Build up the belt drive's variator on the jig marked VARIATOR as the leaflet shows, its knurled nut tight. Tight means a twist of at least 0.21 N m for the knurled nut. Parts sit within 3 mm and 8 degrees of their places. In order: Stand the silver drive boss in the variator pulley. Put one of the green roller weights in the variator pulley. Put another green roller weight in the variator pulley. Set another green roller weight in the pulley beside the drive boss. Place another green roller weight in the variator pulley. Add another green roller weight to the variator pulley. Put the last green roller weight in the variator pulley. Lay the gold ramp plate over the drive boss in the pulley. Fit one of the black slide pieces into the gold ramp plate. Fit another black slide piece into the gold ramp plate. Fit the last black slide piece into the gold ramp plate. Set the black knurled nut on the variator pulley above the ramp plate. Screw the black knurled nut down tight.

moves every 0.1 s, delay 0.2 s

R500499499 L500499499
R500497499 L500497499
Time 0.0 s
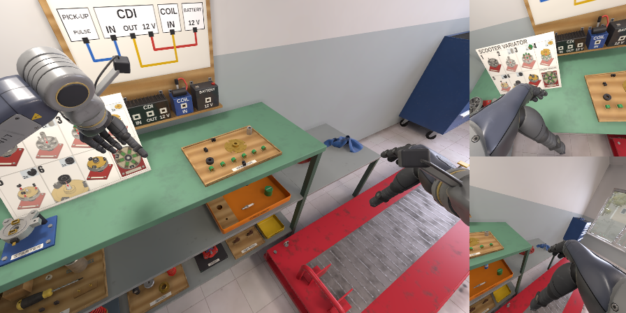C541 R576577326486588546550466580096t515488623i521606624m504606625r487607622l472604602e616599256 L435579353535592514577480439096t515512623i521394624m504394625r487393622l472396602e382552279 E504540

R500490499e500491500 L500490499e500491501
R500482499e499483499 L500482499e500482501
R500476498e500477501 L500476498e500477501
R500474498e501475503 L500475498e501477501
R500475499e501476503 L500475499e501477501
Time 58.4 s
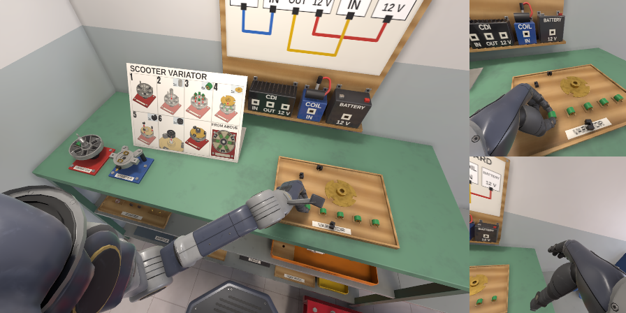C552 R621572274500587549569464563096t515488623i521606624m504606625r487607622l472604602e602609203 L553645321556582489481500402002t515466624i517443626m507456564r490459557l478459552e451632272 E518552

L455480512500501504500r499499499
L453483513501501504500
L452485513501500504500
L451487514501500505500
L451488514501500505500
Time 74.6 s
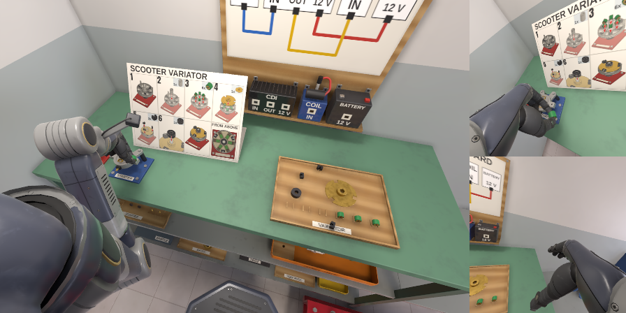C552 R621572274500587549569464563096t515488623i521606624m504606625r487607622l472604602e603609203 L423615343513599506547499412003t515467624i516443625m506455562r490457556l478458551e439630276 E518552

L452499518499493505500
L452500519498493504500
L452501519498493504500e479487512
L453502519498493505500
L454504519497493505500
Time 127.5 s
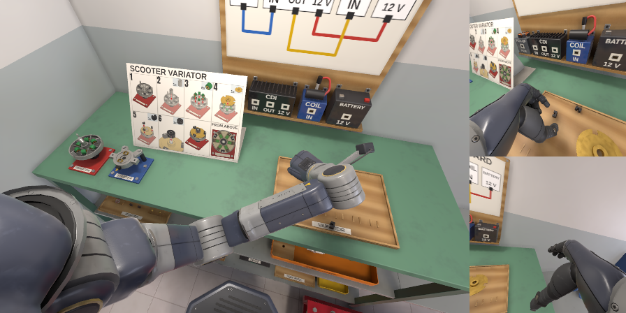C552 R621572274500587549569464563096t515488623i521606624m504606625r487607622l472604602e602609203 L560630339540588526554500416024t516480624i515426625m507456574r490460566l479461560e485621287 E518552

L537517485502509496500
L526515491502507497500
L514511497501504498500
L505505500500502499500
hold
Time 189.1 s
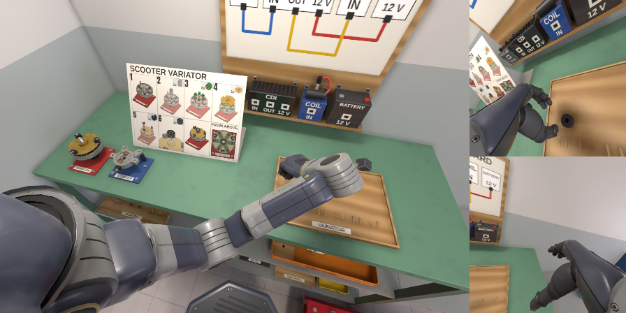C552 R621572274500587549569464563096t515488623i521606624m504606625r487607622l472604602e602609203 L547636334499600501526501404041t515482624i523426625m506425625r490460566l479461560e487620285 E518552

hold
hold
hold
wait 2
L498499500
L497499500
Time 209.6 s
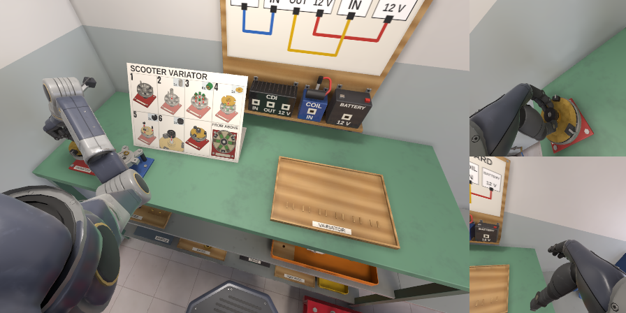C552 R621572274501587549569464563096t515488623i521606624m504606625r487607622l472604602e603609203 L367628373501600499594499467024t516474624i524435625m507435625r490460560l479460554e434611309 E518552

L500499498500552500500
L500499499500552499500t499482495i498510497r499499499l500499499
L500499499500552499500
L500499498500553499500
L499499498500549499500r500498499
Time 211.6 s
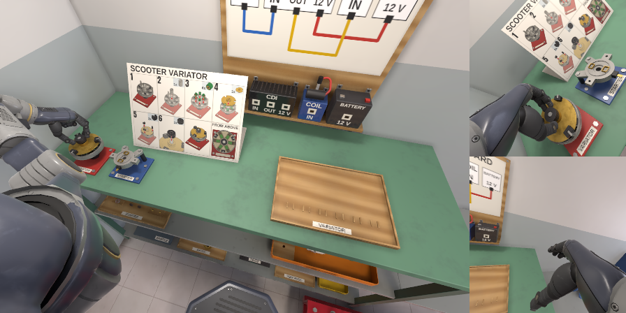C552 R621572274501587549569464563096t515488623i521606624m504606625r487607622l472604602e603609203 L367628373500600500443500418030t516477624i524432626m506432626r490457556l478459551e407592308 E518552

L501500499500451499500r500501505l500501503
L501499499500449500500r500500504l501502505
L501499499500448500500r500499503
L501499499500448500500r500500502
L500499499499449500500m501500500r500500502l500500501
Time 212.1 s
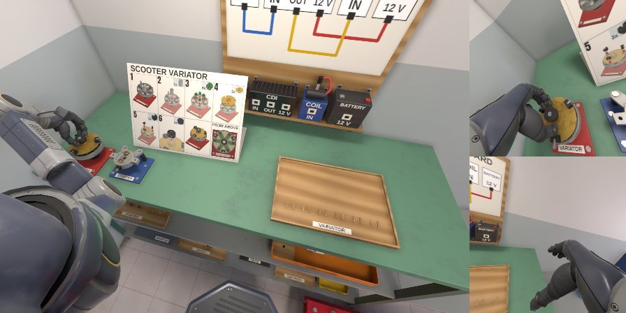C552 R621572274501587549569464563096t515488623i521606624m504606625r487607622l472604602e603609203 L367628373500600500521500402038t515480624i524427626m506427626r490459562l478460557e423610304 E518552

L500499500499449500500
L500499500499448500500r500501501
L500499500499448500500r500501501
L500499500499449500500
L500499500499449500500
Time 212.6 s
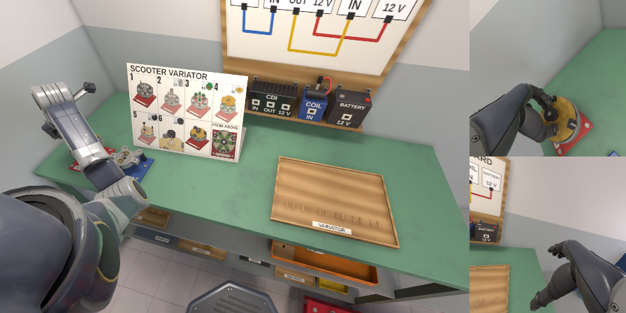C552 R621572274501587549569464563096t515488623i521606624m504606625r487607622l472604602e603609203 L367628373501600500593499465038t515480624i524427626m507427626r490459565l479461559e434612308 E518552

L500498499499454501500
L500498499499461501500
L499499499500465500500
L500498499500476500500
L500498498500490500500
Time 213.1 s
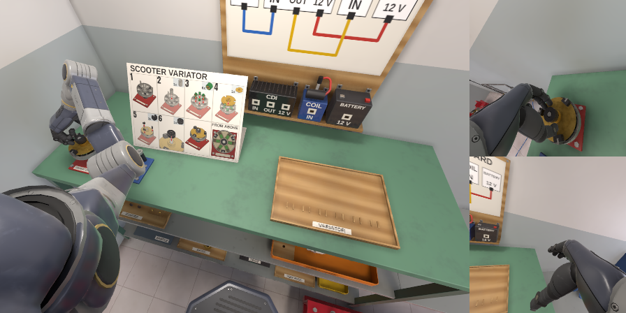C552 R621572274500587549569464563096t515488623i521606624m504606625r487607622l472604602e603609202 L367628373500600500586500551038t515480624i524427626m507427626r490460566l479461559e432594322 E518552

hold
hold
L500499499500500500500t500499500i500502500m500502500
L500500499500496500500t500495500i500506500m500506500
L500500499500493499500i500506500
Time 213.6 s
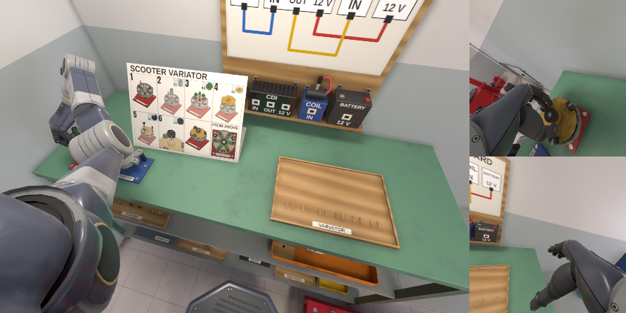C552 R621572274500587549569464563096t515488623i521606624m504606625r487607622l472604602e603609202 L367628373500600500573500569038t515480624i524427626m507427626r490460566l479461559e428585325 E518552

L500499499500493499500t500496500i500507500m500506500
Lt500496500i500507500m500506500
L500499499501508500500t500499500i499502499m500502499
L500500499501518500500t501492498i499504498m499504498r500500499
L501500500500523501500t501484496i499506498m499507497r500500497l501500498
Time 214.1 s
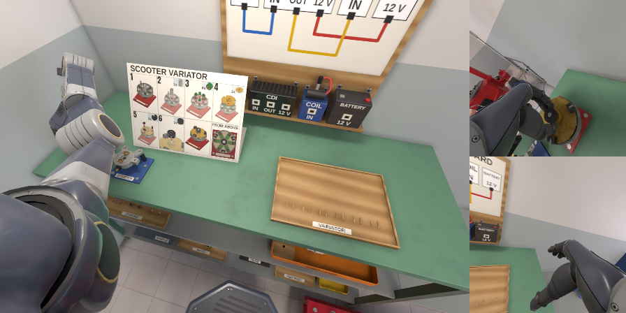C552 R621572274501587549568464563096t515488623i521606624m504606625r487607622l472604602e603609202 L367628373501600500568500574026t515476625i524435626m507434626r490460566l479461559e426578326 E518552

L501499499500524501500t501480494i499510497m499509496
L500499499500531500500m500509496r500500497l501499497
L500499499500543500500t500481495i498512497m500510496r500500497
L500499499500550500500i498511497r500500497l501500498
L500499499500552500500r500500497l500500498
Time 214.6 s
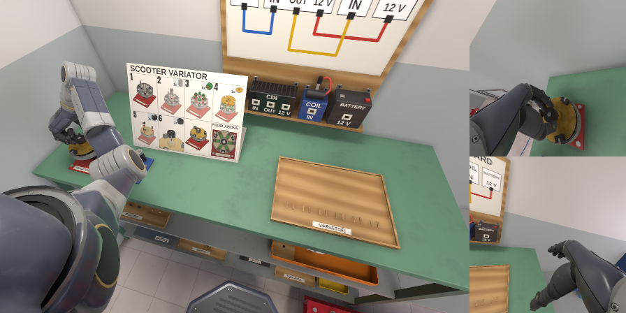C552 R621572274500587549569464563096t515488623i521606624m504606625r487607622l472604602e603609202 L367628373501600500596499530024t516473624i524435625m506435625r490460563l479461556e433598319 E518552

L500499499500552500500r500500497l500500498
L500499499500552500500
L500499498501552500500r500499498l500499498
L500499498501553500500
L500499499500553500500
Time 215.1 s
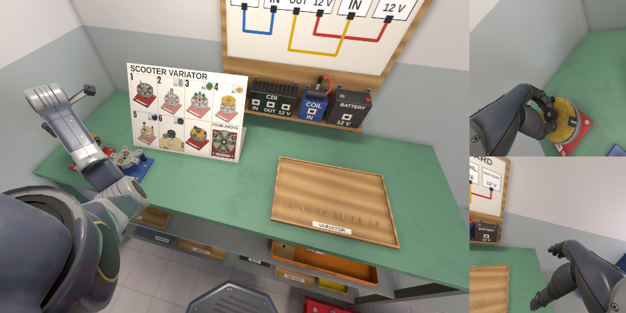C552 R621572274500587549568464563096t515488623i521606624m504606625r487607622l472604602e603609203 L367628373500600499577499436024t516473624i524435625m506435625r490460559l479460554e434613307 E518552

L500499499500552500500r499499499l500499499
L500499499500552499500
L500498499500552499500
L500498498501547499500t500481494r500499499l500499499
L500498498501538500500
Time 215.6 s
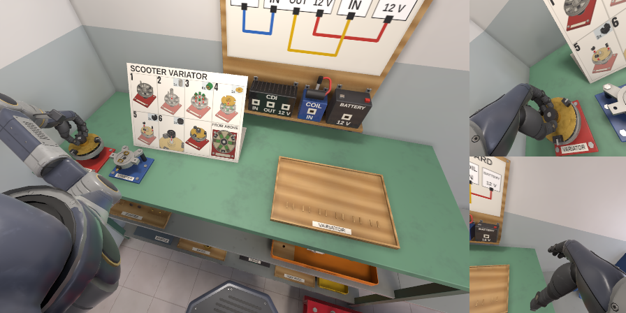C552 R621572274500587549568464563096t515488623i521606624m504606625r487607622l472604602e603609203 L367628373500600499487499401024t516474624i524435625m506435625r490459557l478459552e419606306 E518552

L500498499501532500500
L500498499501527500500
L500498498500515500500
hold
hold
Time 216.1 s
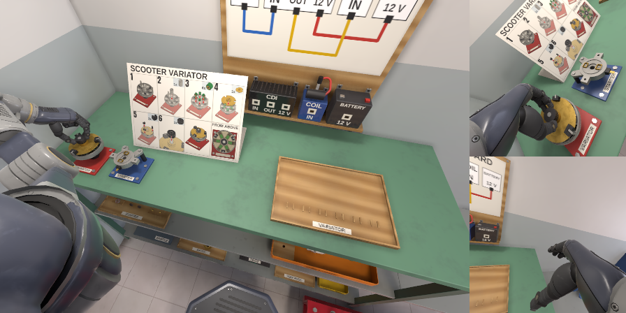C552 R621572274500587549568464563096t515488623i521606624m504606625r487607622l472604602e603609203 L367628373500600500430500429023t516474624i524435625m506435625r490458556l478458551e404585309 E518552

hold
L500498499501504500500t499487497i499507498m500506498r500499500
L500498499501505500500t500497500i500502500m500502500r500499500
L500498499500495500500t500501500i500499500m500499500r500501500
L500499499500483500500t500502500i500498500m500498500r500501500
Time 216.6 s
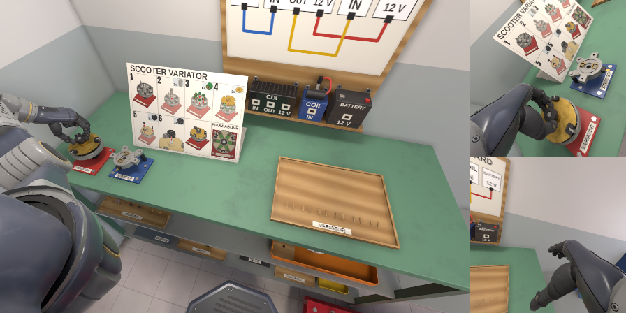C552 R621572274501587549568464563096t515488623i521606624m504606625r487607622l472604602e603609202 L367628373500600500427500432024t515474624i524435626m506435625r490458556l478458551e403582309 E518552

L500499498500477500500t500503499i499497499m500497499
L500499498500475500500t500505500i499494500m500494500r500500501l500500501
L501500499500467500500t500504500i499494500m500494500r500500503l500502503
L501500499499457500500t500502500i500496500m500496500r500501503l501502505
L501500499499451500500i500499500m500499500r500501507l500501503
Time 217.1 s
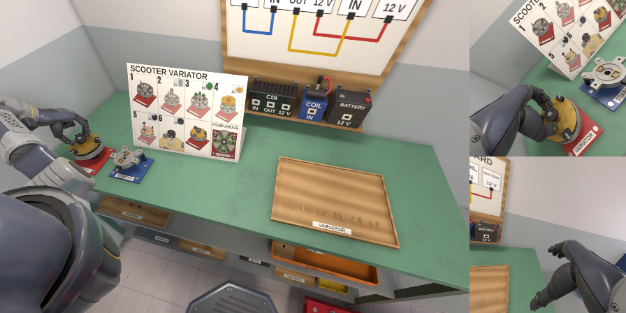C552 R621572274501587549568464563096t515488623i521606624m504606625r487607622l472604602e603609203 L367628373500600500457500410035t515479624i524429626m506429626r490458557l478458551e409595307 E518552

L501499500500449500500i500501500r500501505l501502503
L500499500500448500500r500500504l501502503
L500499499500448500500r500500502
L500499499500449501500r500500502l500500502
L500499500499449501500
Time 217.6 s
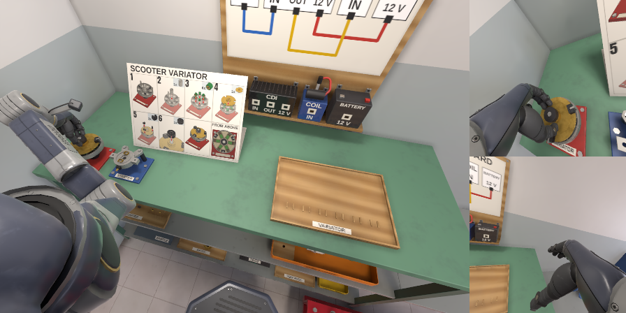C552 R621572274501587549569464563096t515488623i521606624m504606625r487607622l472604602e603609203 L367628373501600499549499413037t515479624i524427626m506427626r490460564l479461557e426612304 E518552

L500499500499449500500l500500501
L500499500499448500500l500500501
L500499500499448500500
L500499500499449500500
L500499499499454501500
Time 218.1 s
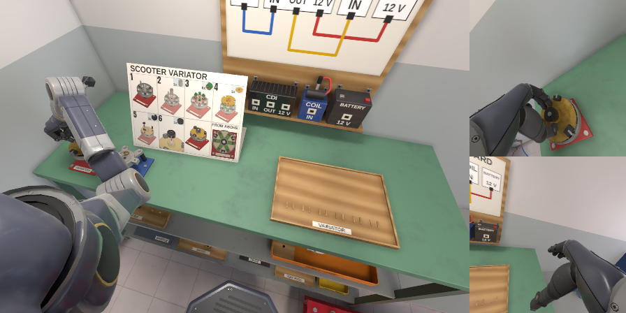C552 R621572274500587549569464563096t515488623i521606624m504606625r487607622l472604602e603609203 L367628373501600500600499493037t515479624i524427626m506427626r490460566l479461559e435610311 E518552

L500498499499462501500
L500498499500467500500
L500498499500475500500
L500499499500488500500
L500499499
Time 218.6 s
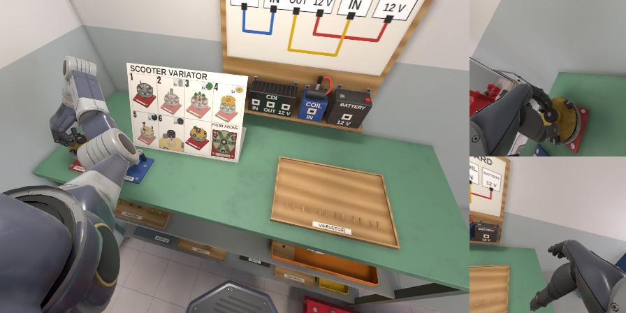C552 R621572274500587549569464563096t515488623i521606624m504606625r487607622l472604602e603609202 L367628373500600500577500564037t515479624i524427626m506427626r490460566l478461559e430590324 E518552

hold
hold
hold
L500500499500497500500t500497501i500505500m500505500
L500500499500493500500t500496501i500506500
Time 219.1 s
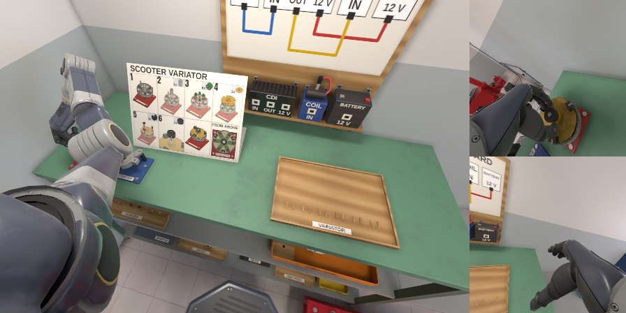C552 R621572274500587549569464563096t515488623i521606624m504606625r487607622l472604602e603609202 L367628373500600500573500569037t515479624i524427626m506427626r490460566l478461559e428584325 E518552

L500500498500493500500t500495500i500506500m501506500
Lt500494500i500506500m501506500
L500499499501507499500t500499500i500506500m500506500
L500499499501518499500t500498499i500502499m500501499
L501500499500524500500t500490497i499504498m500504498r500500499l501499499
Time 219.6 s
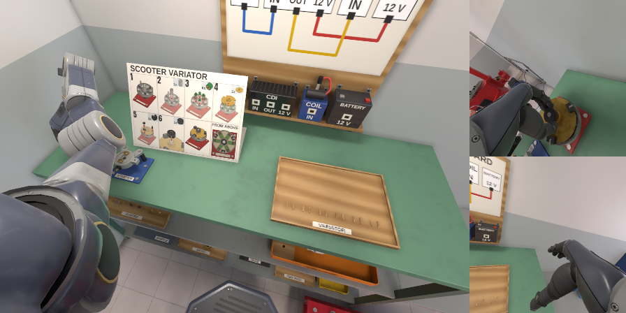C552 R621572274501587549568464563096t515488623i521606624m504606625r487607622l472604602e603609202 L367628373500600500568500573027t515476625i524434626m507434626r490460566l478461559e426579326 E518552

L501499499500525501500t501482495i499507497m500507497r500500497l501499498
L500499499500533501500t501478494i498511497m499509496l501500497
L500499499500544500500t500480494r500500497l500500497
L500499499500550500500r500500497
L500499499500552500500m500509497r500500497l500500498
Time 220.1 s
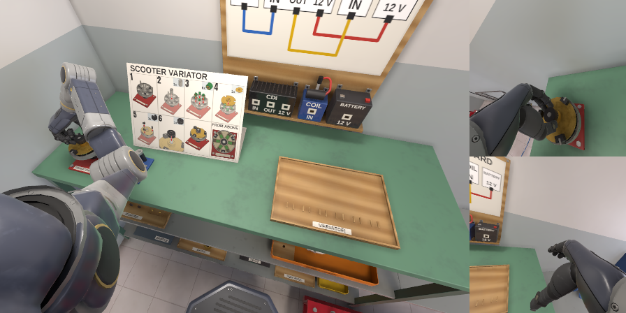C552 R621572274500587549569464563096t515488623i521606624m504606625r487607622l472604602e603609202 L367629373501600500596499527024t516474624i524435625m506435625r490460563l479461557e433599319 E518552

L500499499500552500500r500500497l501499498
L500499498501552500500
L500499498501553500500r500499497l500499498
L499499499500553500500
L499499499500552499500
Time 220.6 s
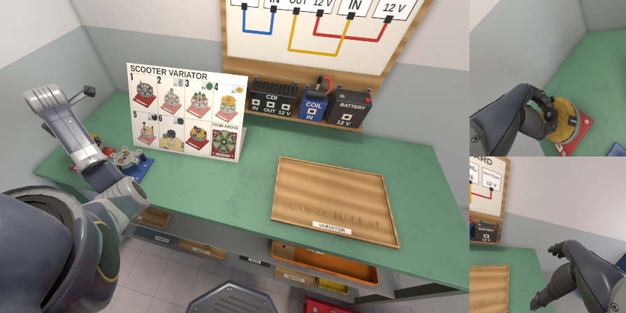C552 R621572274500587549568464563096t515488623i521606624m504606625r487607622l472604602e603609202 L367629373500600499575499434024t516473624i524434626m505434625r490460559l479460554e434613307 E518552

L500498498501552499500r499499499l500499498
L500498499501552499500
L499498499500552499500
L500498498500546499500t499481495r500499499
L500498498501537499500
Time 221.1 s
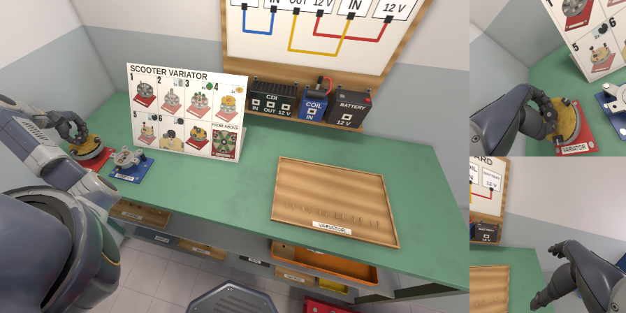C552 R621572274500587549568464563096t515488623i521606624m504606625r487607622l472604602e603609203 L367629373499600499485499401024t516474624i523435626m505435625r490458557l478459551e419606305 E518552

L499498499500532499500
L499498499500526500500
L500498498500514500500
hold
hold
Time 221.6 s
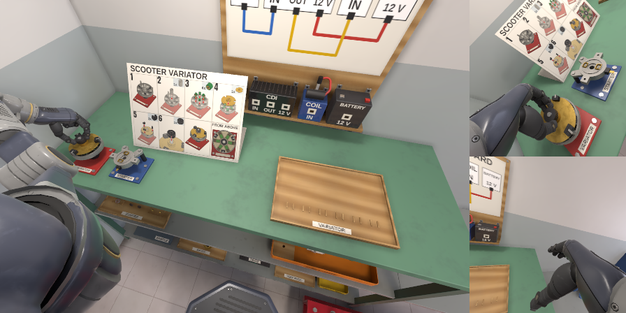C552 R621572274500587549568464563096t515488623i521606624m504606625r487607622l472604602e603609203 L367629373500600500430500429024t516473624i524435626m506435625r490458556l478458551e404585309 E518552

hold
L500498499501504500500t499488497i499507498m500506498
L500498499501505500500t500498500i500501500m500501500
L499498499500495500500t500501500i500499500m500499500
L500498499500483500500t500502500i500498500m500498500
L501499499500477500500t500504499i499497499m500497499
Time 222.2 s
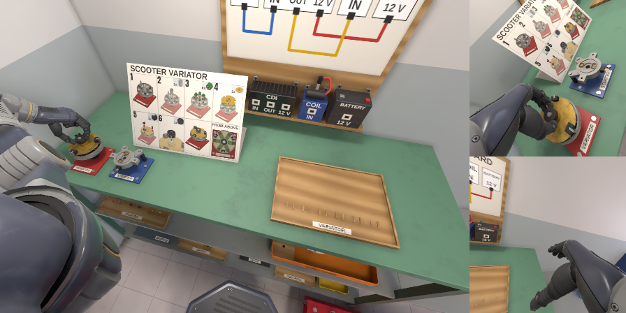C552 R621572274501587549568464563096t515488623i521606624m504606625r487607622l472604602e603609203 L367629373500600500426500432025t516474624i524434626m505434626r490458556l478458551e402581309 E518552

L501500498500476500500t500506500i499494500m500494500r500501501l500501501e519532498
L500500499500469500500t500504500i500495500m500495500r500503503
L500500499499458500500t500501500r500502506l500501504
L501500499499451500500m501499500
L501499499500449500500l501501506
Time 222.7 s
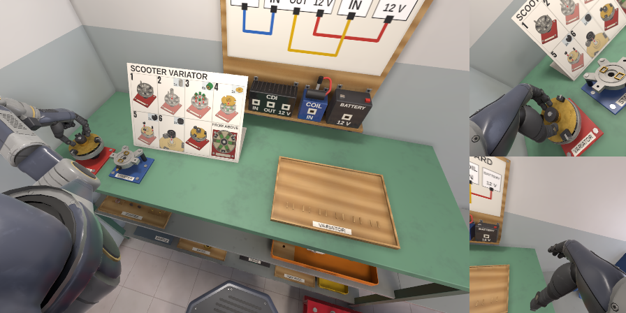C552 R621572274501587549568464563096t515488623i521606624m504606625r487607622l472604602e603609203 L367628373500600500463500407037t515480624i523427626m506428626r490459557l478459551e412599307 E518552

L501499499500449500500r500500502
L501499499500449500500i500501500r500500502l501501504
L500499500500448500500r500500502l500500502
L500500500499448500500r500500502
L500499500499449501500r500500502
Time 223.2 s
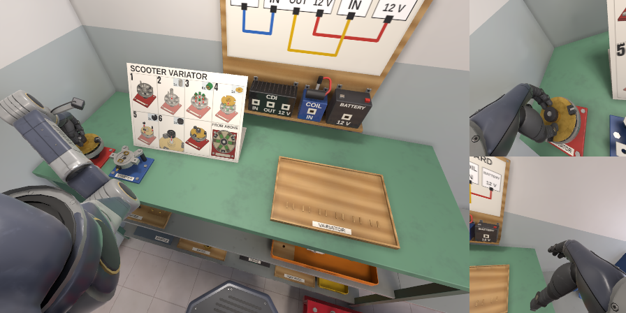C552 R621572274501587549569464563096t515488623i521606624m504606625r487607622l472604602e603609203 L367628373501600500555500417037t515479624i524427626m507427626r490460563l479461558e429613305 E518552

L500499500499449501500
L500499500499448500500
L500499500499448500500e501464531
L500499499499453500500
L501499500499461500500
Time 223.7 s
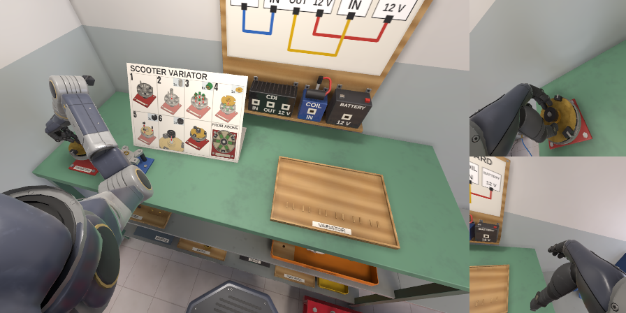C552 R621572274500587549569464563096t515488623i521606624m504606625r487607622l472604602e603609203 L367628373501600501600499501037t515479624i524428626m507427626r490460566l478461559e436607314 E518552

L500499499499466500500
L500498498500475500500
L500498498500488500500
hold
hold
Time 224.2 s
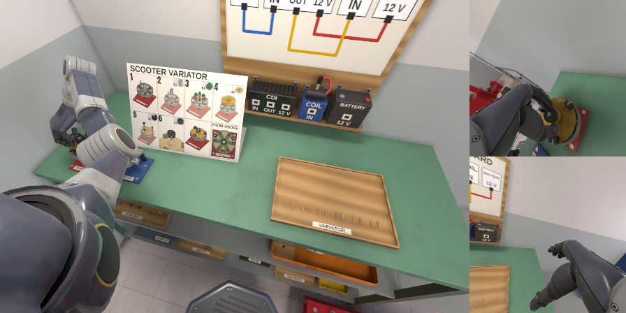C552 R621572274501587549568464563096t515488623i521606624m504606625r487607622l472604602e603609202 L367629373500600500575500566037t515479624i524428626m507427626r490460566l478461559e430586325 E518552

hold
L500499500500496500500t500496501i500506500m500506500
L500499499500493500500
L500499498500493500500t499495500i500506500m500506500
Lt499494500i500506500m500506500
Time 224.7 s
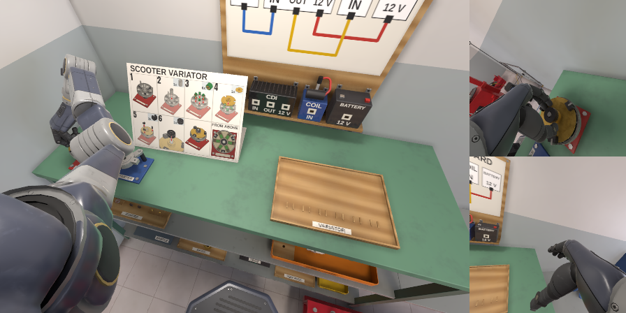C552 R621572274500587549569464563096t515488623i521606624m504606625r487607622l472604602e603609202 L367629373500600500571500570035t516478624i524429626m507428626r490460566l478461559e428583326 E518552

L500500499501508499500t500498500i500501500m500506500
L500500499501519499500t501495499i500503499m500503499
L501500500500524500500t501486496i499506498m500505497r500499498l500500498
L501500500500525501500t501479494i499510497m499508496r500500497l501500497e520531491
L500500499500533501500t500479494i498511497m499510496r500500497
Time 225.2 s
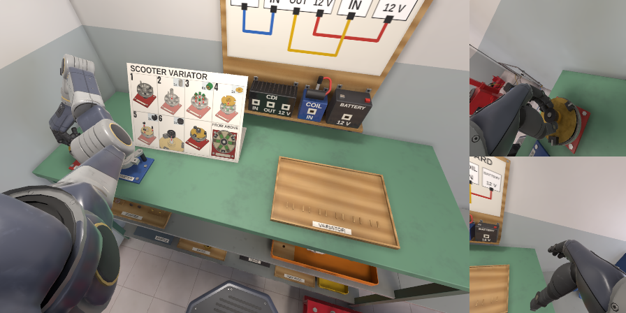C552 R621572274500587549569464563096t515488623i521606624m504606625r487607622l472604602e603609203 L367628373501600501576499565026t516476625i524434626m506435626r490460566l478461559e430587325 E518552

L500500499500544500500r500500497l501499497
L500499499500550500500r500500497
L500499499500552500500r500500497l500500498
L500499499500553500500r500500497l500500498
L500499499500552500500
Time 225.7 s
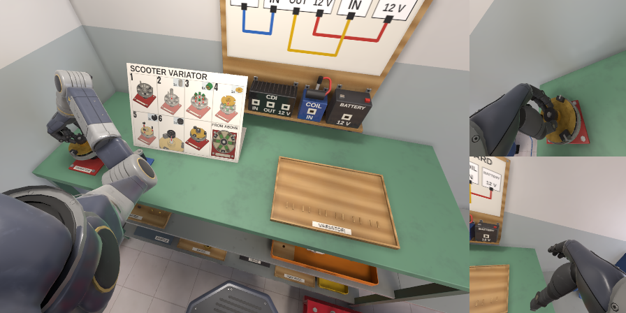C552 R621572274500587549569464563096t515488623i521606624m504606625r487607622l472604602e603609202 L367629373501600500600499498024t516473625i524435626m505435625r490460561l479460555e439606315 E518552

L500499498501552500500r500499497l500499498
L500499498501552500500
L500499499500552500500
L500499499500553500500t500481494r500499499l500499499
L500499499501553499500
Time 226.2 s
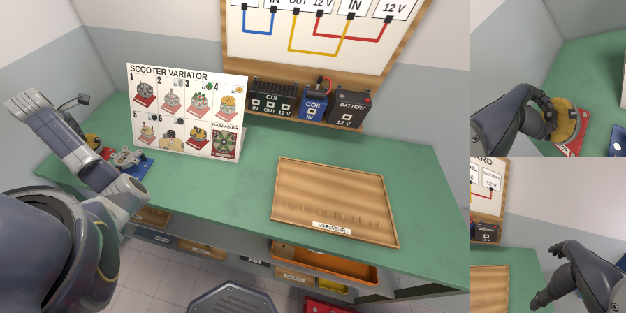C552 R621572274500587549568464563096t515488623i521606624m504606625r487607622l472604602e603609202 L367629373500600499553499415024t516473625i524435626m505435625r490459557l479459552e433612308 E518552

L500499499500552499500
L500498499500546499500r499499499l500500499
L500498498500537499500
L500498499500532500500
L500498499500526500500
